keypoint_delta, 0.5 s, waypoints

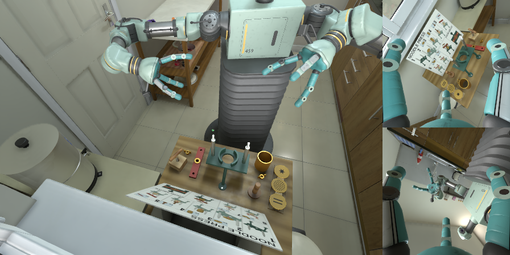R -67 411 556, 93 34 -12, 16 -9 98, 142, tips 0 -82 147, 71 41 147, -71 41 147. L 250 375 452, -76 48 -43, -47 4 88, 142, tips 0 82 147, 71 -41 147, -71 -41 147. Base. Camera 774, -7 77 63, 100 8 0

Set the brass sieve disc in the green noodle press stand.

R501518486469494469387680432t500500500m500500500 L500500500500500500500500500 B500500500
